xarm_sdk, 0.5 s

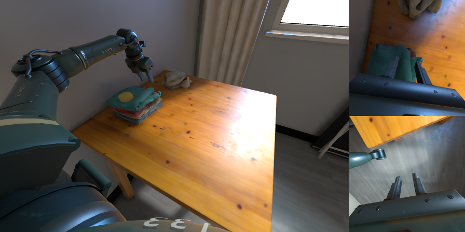R 423 -213 914, 0 1 -100, 100 -1 0, 30. L 564 539 900, 37 3 -93, 10 -99 1, 44. Base. Head 35 40. Camera 99 49 1220, 63 44 -64, 57 -82 0
right.set_servo_cartesian([423.4, -212.6, 913.8, 179.9, -0.3, 89.7])
right.set_gripper_position(233)
left.set_servo_cartesian([564.1, 538.9, 900.3, 179.4, -21.7, 6.1])
left.set_gripper_position(337)
base.move(0.0, 0.0, 0.0)
head.move(35.0, 40.1)

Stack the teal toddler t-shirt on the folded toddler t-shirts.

right.set_servo_cartesian([423.1, -212.4, 914.4, 179.9, -0.3, 89.7])
left.set_servo_cartesian([571.6, 540.2, 880.2, 179.4, -21.8, 6.1])
left.set_gripper_position(305)
base.move(0.0, -0.1, 0.0)
head.move(34.9, 40.1)
